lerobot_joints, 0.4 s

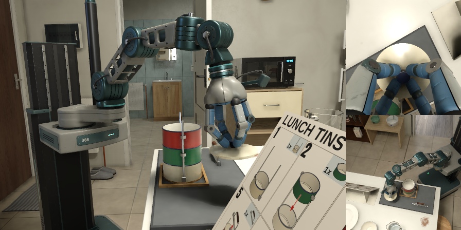R joints -33 32 49 50 -10 71 126, 752 122 165, 17 6 -98, -41 -90 -12, 21, tips 0 -20 156, 20 0 156, 0 20 156, -20 0 156. Torso joints 524. Camera 1129 -414 349, -73 66 -18, 67 74 -3
{"j1.pos": -32.7, "j2.pos": 32.4, "j3.pos": 49.1, "j4.pos": 49.7, "j5.pos": -10.5, "j6.pos": 71.3, "j7.pos": 125.7, "grip.pos": 13, "thumb_x.pos": 0.0, "thumb_y.pos": -20.1, "thumb_z.pos": 156.3, "index_x.pos": 20.0, "index_y.pos": 0.0, "index_z.pos": 156.3, "middle_x.pos": 0.0, "middle_y.pos": 19.8, "middle_z.pos": 156.1, "ring_x.pos": -19.9, "ring_y.pos": 0.0, "ring_z.pos": 156.2, "t1.pos": 524.1}

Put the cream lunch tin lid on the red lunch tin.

{"j1.pos": -34.6, "j2.pos": 35.5, "j3.pos": 37.4, "j4.pos": 55.6, "j5.pos": -16.4, "j6.pos": 77.1, "j7.pos": 130.5, "grip.pos": 4, "thumb_x.pos": 0.0, "thumb_y.pos": -12.4, "thumb_z.pos": 153.1, "index_x.pos": 7.7, "index_y.pos": -0.5, "index_z.pos": 150.3, "middle_x.pos": 0.0, "middle_y.pos": 8.8, "middle_z.pos": 150.9, "ring_x.pos": -9.3, "ring_y.pos": 0.0, "ring_z.pos": 151.4, "t1.pos": 524.3}
